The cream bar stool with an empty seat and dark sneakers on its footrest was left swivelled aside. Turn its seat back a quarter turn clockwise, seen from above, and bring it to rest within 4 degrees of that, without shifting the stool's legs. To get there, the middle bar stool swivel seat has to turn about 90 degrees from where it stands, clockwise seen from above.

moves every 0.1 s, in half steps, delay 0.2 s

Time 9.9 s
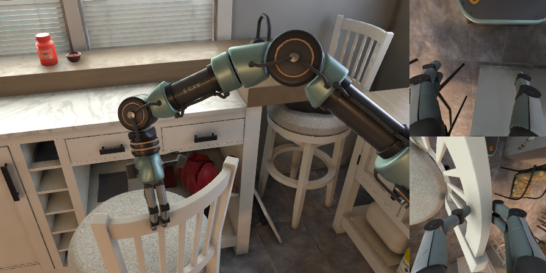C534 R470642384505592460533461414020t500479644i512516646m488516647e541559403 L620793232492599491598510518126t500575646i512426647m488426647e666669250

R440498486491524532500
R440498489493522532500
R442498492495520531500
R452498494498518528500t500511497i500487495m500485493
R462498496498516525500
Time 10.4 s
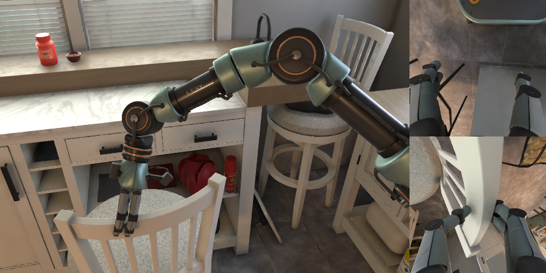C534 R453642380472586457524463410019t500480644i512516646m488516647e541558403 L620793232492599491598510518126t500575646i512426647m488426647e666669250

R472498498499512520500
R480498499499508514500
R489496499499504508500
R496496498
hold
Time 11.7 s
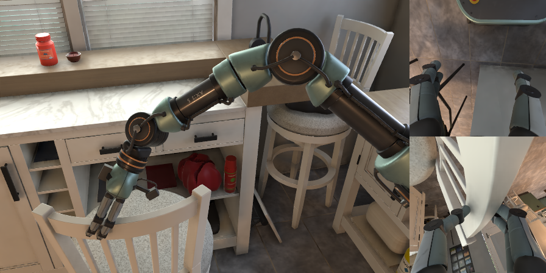C534 R443642380452579462519467408024t500477645i512517647m488518648e541558403 L620793232492599491598510518126t500575646i512426647m488426647e666669250

Rt500486500i500515500m500515499
Rt500491501i500512500
Rt500497501
hold
R507486502t500493500i500509500m500508500
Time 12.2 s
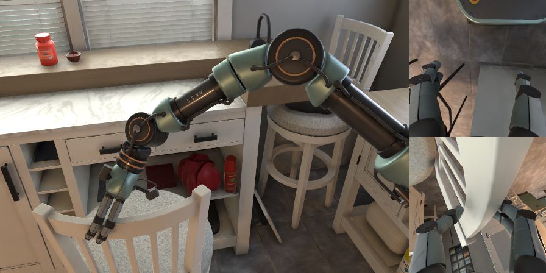C534 R443642380452579461520467408050t500465645i512532647m488533647e541558403 L620793232492599491598510518126t500575646i512426647m488426647e666669250

R511468506t500484500i500517500m500516500
R520442511t500477500i500524500m500523500
R530424516t500473500i500526500m500526500
R541414523t500474499i500527499m500523500
R548416528t500481499i500518499
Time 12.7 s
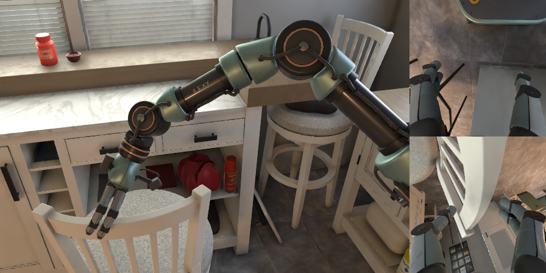C534 R446632382452579461520467408096t500443646i512556647m488556647e547554407 L620793232492599491598510518126t500575646i512426647m488426647e666669250

R556422528t500491499m500510499
R564428532500500500500
R571438533
R577446537
R578456535
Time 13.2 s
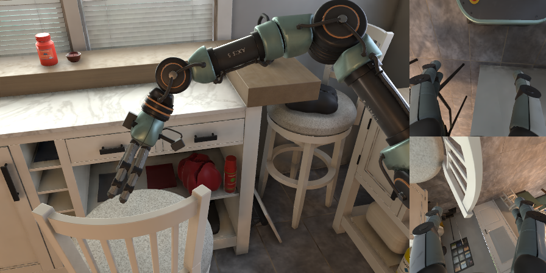C534 R460613390452579461520467408126t500425645i512574646m488574646e566553422 L620793232492599491598510518126t500575646i512426647m488426647e666669250

R572466531
R558478524
R544486517
R526492509
R513496502
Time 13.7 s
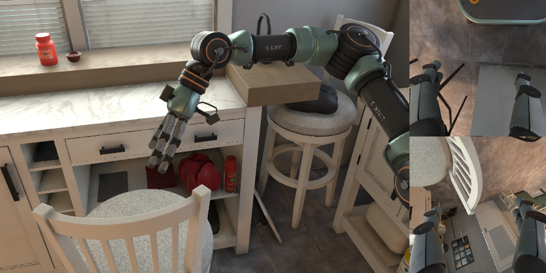C534 R477605398452578461520466408126t500425645i512574646m488574646e581573439 L620793233492599491598510518126t500575646i512426647m488426647e666669250

hold
hold
hold
R502498499
hold
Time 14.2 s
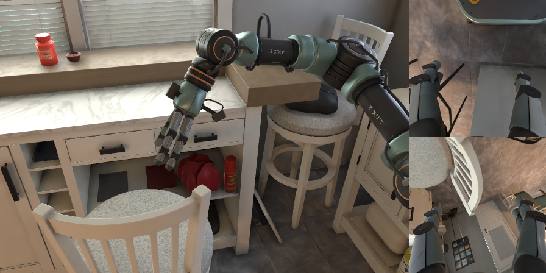C534 R478605398452579461520467408126t500425645i512574646m488574646e581576440 L620793232492599491598510518126t500575646i512426647m488426647e666669250

hold
hold
hold
hold
hold
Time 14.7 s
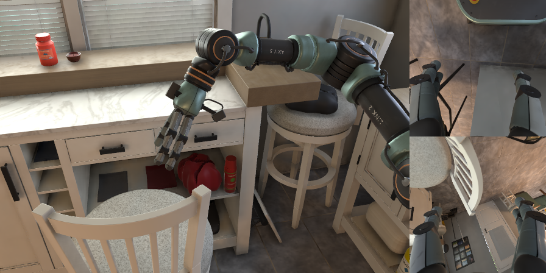C534 R478605398452579461520467408126t500425645i512574646m488574646e581576440 L620793232492599491598510518126t500575646i512426647m488426647e666669250

hold
hold
hold
hold
hold
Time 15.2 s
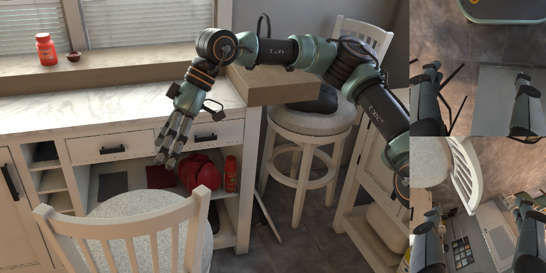C534 R478605398452579461520467408126t500425645i512574646m488574646e581576440 L620793232492599491598510518126t500575646i512426647m488426647e666669250

done
